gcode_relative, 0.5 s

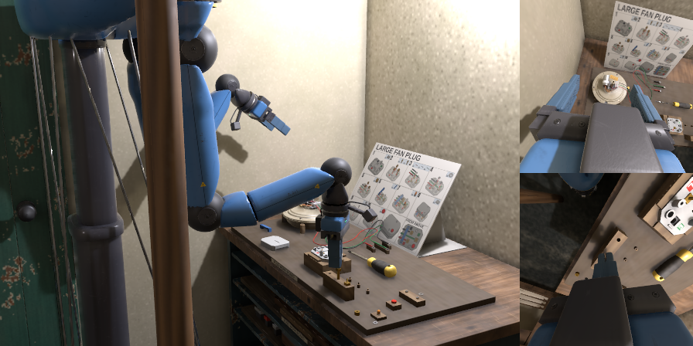R 399 -291 97, 0 0 -100, 71 71 0, 2. L 513 250 348, 77 0 -64, 0 -100 0, 94. Base. Camera -318 -1448 638, 40 89 -23, 91 -41 -2

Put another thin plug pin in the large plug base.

T1 G91 G1 X46.1 Y83.9 Z18.2 A0.0 B0.0 C0.0 S0.0
